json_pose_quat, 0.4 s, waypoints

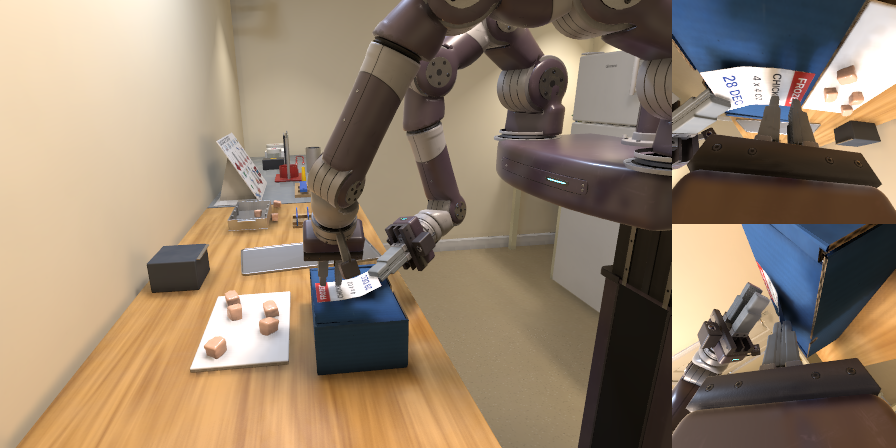R 413 -22 112, 75 56 -34, -41 0 -91, 0. L 501 -15 117, 3 -50 -87, 100 -1 4, 16. Base. Camera 545 671 423, -8 -95 -29, -99 9 -4
{"right": {"position": [0.413, -0.022, 0.112], "rotation": [0.543, -0.679, 0.456, -0.190], "gripper": 0.000}, "left": {"position": [0.501, -0.015, 0.117], "rotation": [0.196, 0.689, 0.677, -0.169], "gripper": 0.016}, "base": [0.000, 0.000, 0.000]}

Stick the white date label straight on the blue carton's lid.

{"right": {"position": [0.412, -0.022, 0.112], "rotation": [0.542, -0.680, 0.456, -0.189]}, "left": {"position": [0.500, -0.015, 0.104], "rotation": [0.206, 0.690, 0.674, -0.162]}}
